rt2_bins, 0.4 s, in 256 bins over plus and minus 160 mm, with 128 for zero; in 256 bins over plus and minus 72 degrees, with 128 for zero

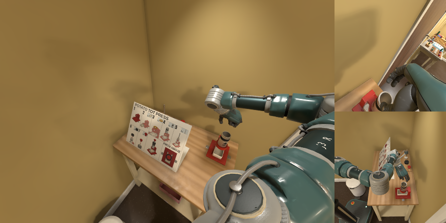R 221 -609 264, 8 -22 -97, -79 -61 7, 43, tips 15 18 124, 23 77 126, 6 75 125, -9 40 66, -21 39 60. Base. Camera 111 -63 715, 57 -52 -64, -68 -73 0

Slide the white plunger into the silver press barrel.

0 202 124 145 105 128 161 181 128 143 127 128 118 127 128 118 126 128 128 126 128 129 127 128 128 128
